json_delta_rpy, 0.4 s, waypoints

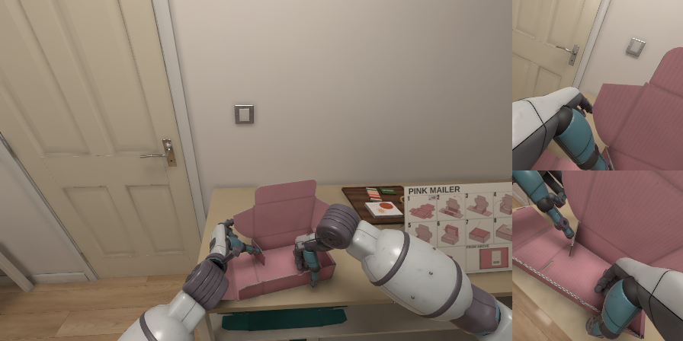R 574 -227 835, -31 -2 -95, 95 11 -31, 55, tips 21 20 153, 30 96 155, 5 96 155. L 707 -34 886, 49 -68 -55, -85 -51 -14, 86, tips 22 15 152, 21 -129 153, 8 -54 93. Base. Camera 206 -12 1456, 85 -11 -52, -13 -99 0

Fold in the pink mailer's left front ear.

{"right": {"position": {"x": -1.7, "y": 0.2, "z": -12.2}, "rotation": {"roll": -0.5, "pitch": 2.6, "yaw": -0.5}, "grip": 0.56, "thumb": {"thumb_x": 0.7, "thumb_y": 0.7, "thumb_z": -0.1}, "index": {"index_x": 0.9, "index_y": 23.5, "index_z": -1.1}}, "left": {"position": {"x": -76.6, "y": 30.5, "z": 20.0}, "rotation": {"roll": 6.2, "pitch": 2.5, "yaw": 0.3}, "thumb": {"thumb_x": 0.2, "thumb_y": -0.7, "thumb_z": 0.5}, "index": {"index_x": 0.0, "index_y": 0.3, "index_z": 0.7}, "middle": {"middle_x": 0.0, "middle_y": 0.0, "middle_z": -0.1}}, "base": {"forward": -0.1, "left": 0.3, "turn_left": 0.1}}
